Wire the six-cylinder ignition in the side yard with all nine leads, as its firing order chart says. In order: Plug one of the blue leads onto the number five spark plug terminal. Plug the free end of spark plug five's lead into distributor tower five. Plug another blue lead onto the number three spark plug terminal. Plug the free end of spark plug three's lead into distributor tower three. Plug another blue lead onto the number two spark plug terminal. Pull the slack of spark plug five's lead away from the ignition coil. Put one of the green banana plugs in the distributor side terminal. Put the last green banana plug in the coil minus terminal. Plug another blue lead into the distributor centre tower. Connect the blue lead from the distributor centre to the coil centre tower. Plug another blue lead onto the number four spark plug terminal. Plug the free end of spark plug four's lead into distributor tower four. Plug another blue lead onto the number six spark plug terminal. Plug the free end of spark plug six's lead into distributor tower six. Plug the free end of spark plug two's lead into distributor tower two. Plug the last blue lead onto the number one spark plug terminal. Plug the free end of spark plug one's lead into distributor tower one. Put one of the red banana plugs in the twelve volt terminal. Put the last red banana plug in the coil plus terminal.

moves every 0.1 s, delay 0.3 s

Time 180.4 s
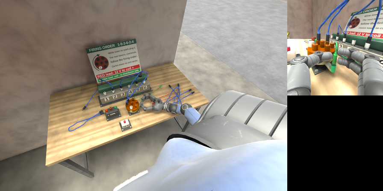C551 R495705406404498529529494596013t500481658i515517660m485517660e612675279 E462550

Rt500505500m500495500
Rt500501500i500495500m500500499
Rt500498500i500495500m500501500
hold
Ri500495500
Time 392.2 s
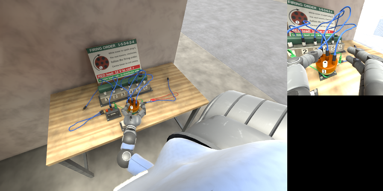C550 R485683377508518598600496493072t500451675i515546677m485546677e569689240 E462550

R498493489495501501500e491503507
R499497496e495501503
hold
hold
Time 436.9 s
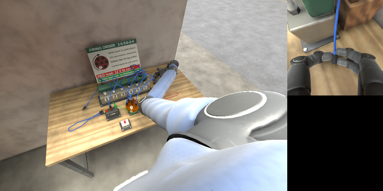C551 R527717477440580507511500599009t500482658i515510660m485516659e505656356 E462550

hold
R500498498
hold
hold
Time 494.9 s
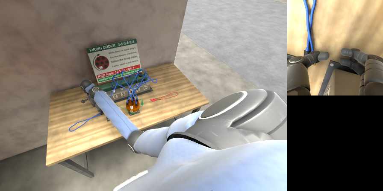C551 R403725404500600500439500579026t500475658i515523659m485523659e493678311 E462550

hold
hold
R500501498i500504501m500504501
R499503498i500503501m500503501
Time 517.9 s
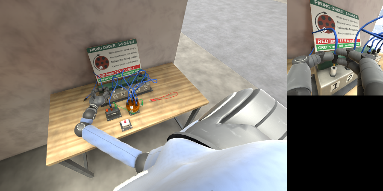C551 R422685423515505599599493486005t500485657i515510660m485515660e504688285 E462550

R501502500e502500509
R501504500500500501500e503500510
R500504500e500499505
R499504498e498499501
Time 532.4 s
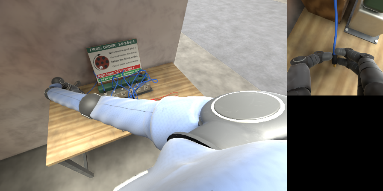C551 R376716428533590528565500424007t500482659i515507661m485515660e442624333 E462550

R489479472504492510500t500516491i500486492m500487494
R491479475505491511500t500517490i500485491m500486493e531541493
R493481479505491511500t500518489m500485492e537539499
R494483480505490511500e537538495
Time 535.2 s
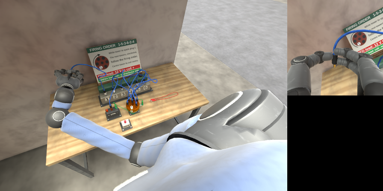C551 R395626404475517595587546514004t500483658i515505660m485515660e494682297 E462550

R550497493511509504500e531515469
R549504489510507507500e534515458
R548508488510506508500e542514464
R546513486509504509500e552512478
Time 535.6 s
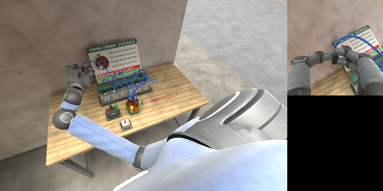C551 R417620404489504599589546508004t500483658i515505660m485515660e504688286 E462550

R545516486508503510500e558510485
R544519485508502510500e558507486
R542520484508501510500e558505485
R541520482507500510500e558502484
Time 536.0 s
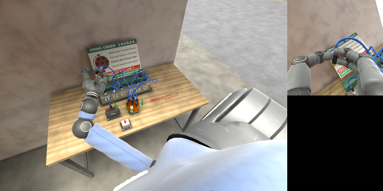C550 R440626398496489599581557509004t500484658i515504660m485515660e526693274 E462550

R541520482506499511500e556499484
R541520482506499511500e555496483
R541520483506499510500e553493483
R541521482506498510500e553490483
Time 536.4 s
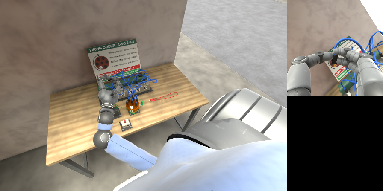C550 R459635391498479598571569516004t500484658i515504660m485515660e551694266 E462550

R540521481506498510500e551489482
R540520481505497510500e550486482
R540519480503495509500e552483482
R531519480499495502500e548482484
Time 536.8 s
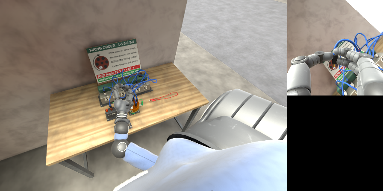C550 R477644383498470595558577525003t500484658i515504660m485515660e575690258 E462550

R515519482493497490500e536485488
R500519489490502479500t500514492i500488493m500488494e513493492
R489519497491508470500t500513493i500489494m500488495e486504495
R483519503492510466500e468512496
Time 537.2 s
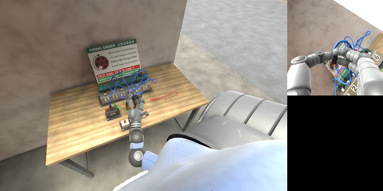C550 R489652376493470595553580529003t500484658i515504660m485515660e595683251 E462550

R481519506492511466500t500515492i500488493m500487494e460514497
R482521509492510467500t500517490i500486491m500485492
R483524511492509467500t500518489i500485490
R487529514493507473500m500484492
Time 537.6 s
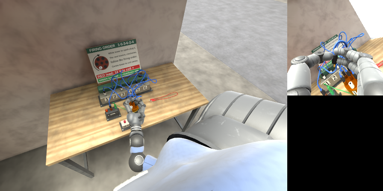C550 R484662376495487599586550511004t500483658i515505660m485515660e584687250 E462550

R492533517495505482500i500485491
R497531517497502491500e491504513
R500524514e500502513
R501516510
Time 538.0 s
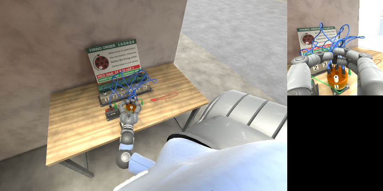C550 R478676384506497600600507495003t500484658i515504660m485515660e570691251 E462550

R501510506500500500500t500517491i500487492m500485492
R500507504t500515492i500488493m500487493
R499505503t500513493i500489494m500488494
R500503501
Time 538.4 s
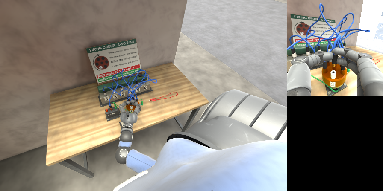C551 R478685389506498600600504494003t500484658i515504660m485515661e569691255 E462550

hold
R500499499
hold
hold
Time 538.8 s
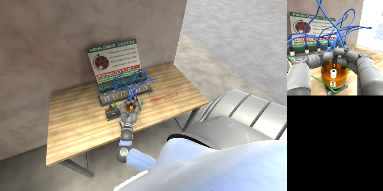C550 R478687390506498600600504494004t500484658i515504661m485515661e570691256 E462550

hold
hold
R499499499
R498499499
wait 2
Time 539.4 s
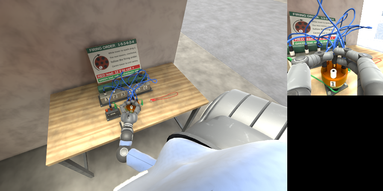C550 R478687390506498600600504494004t500484658i515504661m485515661e569691256 E462550

hold
R499501497500500498500
R498504495500500496500
R498505496500500497500
R499505498
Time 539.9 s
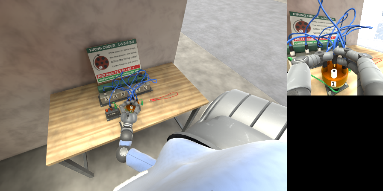C550 R478687390506498600600504494004t500484658i515505661m485515661e569691256 E462550

R499504499
R500503499
R500502499
R500501499
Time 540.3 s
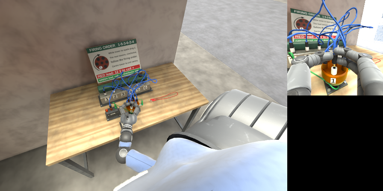C550 R477690390506498600600500494004t500484658i515505661m485515661e568691255 E462550

R500501500
R500501500
R500502499
R500503499t500515492i500487492m500486493
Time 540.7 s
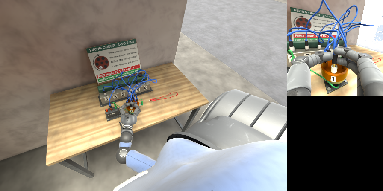C550 R477691390506498600600500494004t500484658i515505661m485515661e568691255 E462550

Rt500517490i500486491m500485492
Rt500518489i500485490m500483491
hold
Rt500518489
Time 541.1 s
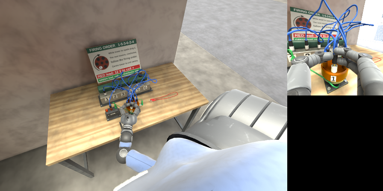C550 R477692390506498600600500494003t500484658i515504661m485515661e568691256 E462550

Ri500484489
R500504499t500519488m500483490
R500506499
R500507500
R500507500e501500504
R500508498
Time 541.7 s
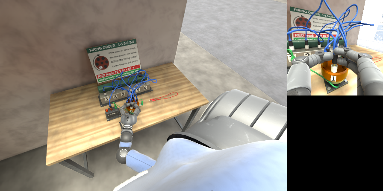C550 R477693390506498600600500494003t500484658i515504661m485515661e568691256 E462550

R500509497
R500509498
R500507499
hold
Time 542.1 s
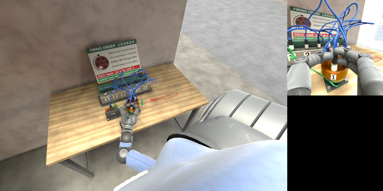C550 R477694390506498600600500494003t500484658i515504660m485515661e568692257 E462550

hold
R500503499
R500500499
R500498499
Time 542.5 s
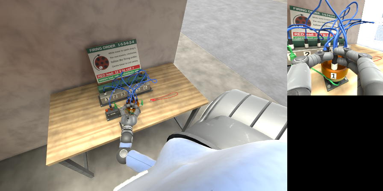C550 R477695391506498600600501494003t500484658i515504660m485515661e568692257 E462550

R500497499
hold
Rt500517490i500486491m500484492
Rt500519488i500484489m500483490
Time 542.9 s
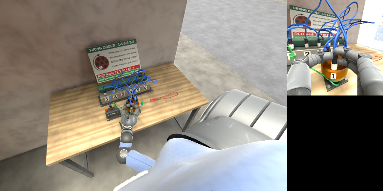C550 R477694390506499600600500494003t500484658i515504660m485515661e569691255 E462550

hold
Ri500485490m500483491
R500499499t500513492i500493493m500489493
Rt500501498i500508498m500500498
R500500499t500492500i500515499m500508499
R500499499t500490501i500517500m500509500
R500496497t500490501i500516500m500509500
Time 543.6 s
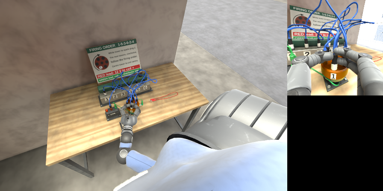C550 R477694390506498600600500494004t500484658i515505660m485515661e569691255 E462550

R500493494t500495500i500508500m500504500
R500491490t500499500i500503500m500501500
R500488486499499500500t500501500i500499500m500499500
R500482480496497500500
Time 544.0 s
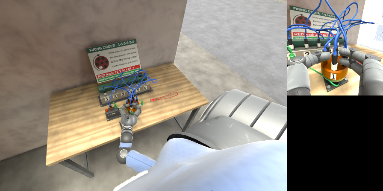C550 R477694390506498600600500494027t500474659i515523660m485524660e569691255 E462550

R502478475493496500500e518494488
R509477471490494500500e528491486
R517480473489493500500e536488486
R531491489490496499500e540487494
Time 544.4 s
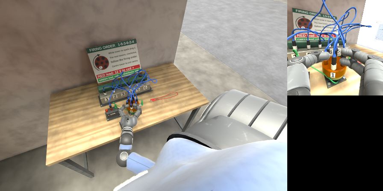C550 R478688383503503600600500497027t500474659i515524660m485524660e573690250 E462550

R543502506492499499500e541487504
R545509517493502499500e537488511
R544511522492504500500e530490514
R542510525490505501500e524492516
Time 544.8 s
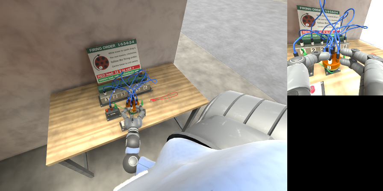C550 R488683376496519598600500505027t500475659i515524660m485524660e590685247 E462550

R540510526488505502500
R538509526485506503500
R537508526483506504500e512497526
R536507527482507505500e512497532
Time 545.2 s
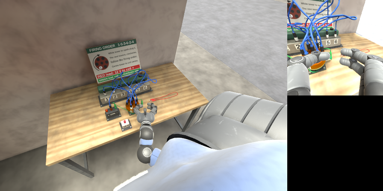C550 R507688386500532595600501499027t500475659i515524660m485524660e601680254 E462550

R534507528482508506500e508497533
R530507525483508506500e508495530
R526507522484508507500
R522506518486508507500
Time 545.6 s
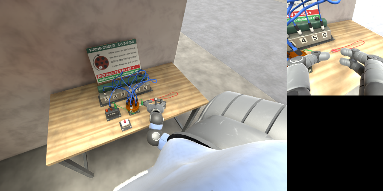C550 R524693398505555583599507489027t500475659i515524660m485524660e606679266 E462550

R518505513489507505500e481510486
R514503509492506504500e460520474
R512503509492506505500e437528468
R513505510491506505500e418532473
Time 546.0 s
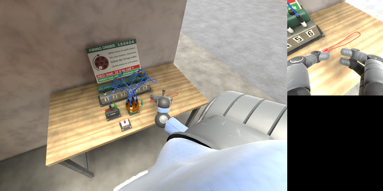C551 R536698408508574567595514474027t500475659i515524660m485524660e606679270 E462550

R518508515489509507500e407530492
R522512519486512509500
R525514522484515509500
R526514524484516508500
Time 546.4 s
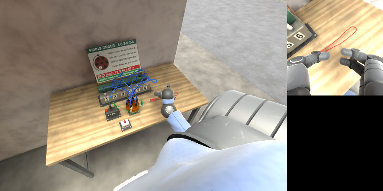C550 R543700413507582556592517464027t500475659i515524660m485524660e576690263 E462550

R529513525483517507500
R527513523483518507500
R526512522483518506500
R524512521484517505500
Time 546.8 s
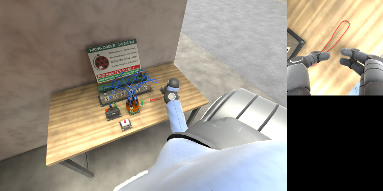C551 R555708422505594533578517440027t500475659i515524660m485524660e561692283 E462550

R520510517486514503500
R515507513489512501500
R509502506495507500500
R503499500499502500500
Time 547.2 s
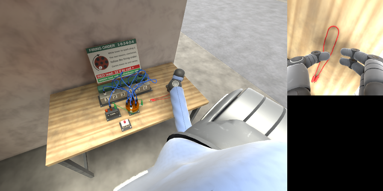C551 R566715431501600508558506419027t500475659i515524660m485524660e565687305 E462550

hold
hold
R499506500
R499514500
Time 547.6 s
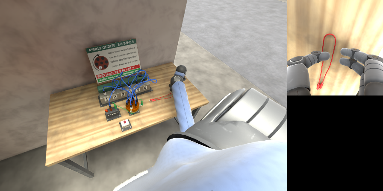C551 R569716433500600500550500414027t500475659i515524660m485524660e567685309 E462550

R499516500
R499514500
R499510499
R500505499
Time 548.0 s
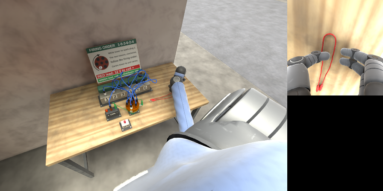C551 R569722434500600500550500414027t500475659i515524660m485524660e564686308 E462550

hold
hold
hold
Rt500505500i500496500m500495500
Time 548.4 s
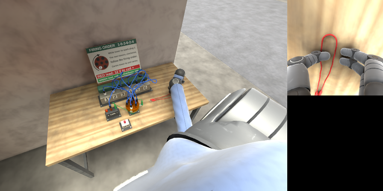C551 R569725434500600500550500414027t500475659i515524660m485524660e563687308 E462550

hold
Ri500496500m500495500
Rt500503500i500495500m500495500
Rt500503500m500495500
Rt500503500i500496500m500495500
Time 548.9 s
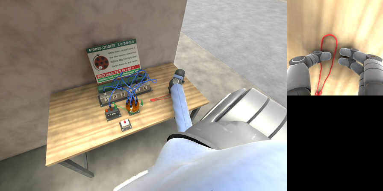C551 R569725434500600500550500414018t500479659i515520660m485519660e563687308 E462550

Rt500503500i500495500m500495500
Rt500504500m500495500
Rt500504500i500496500m500495500
Rt500504500i500495500m500495500
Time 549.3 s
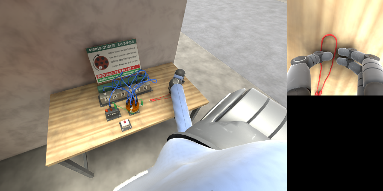C551 R569725434500600500550500414009t500483659i515515660m485513660e563687308 E462550

Rt500504500m500495500
Rt500504500i500495500m500497500
Rt500505500i500496500
Rt500505500i500495500m500495500
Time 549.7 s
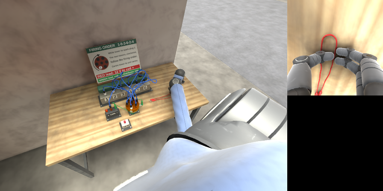C551 R569725434500600500550500414000t500487659i515510660m485508660e563687308 E462550

Rt500505500i500495500
Rt500505499i500495500
R503499499t500503498i500498499m500498499
R508500501t500505496i500496497m500496497
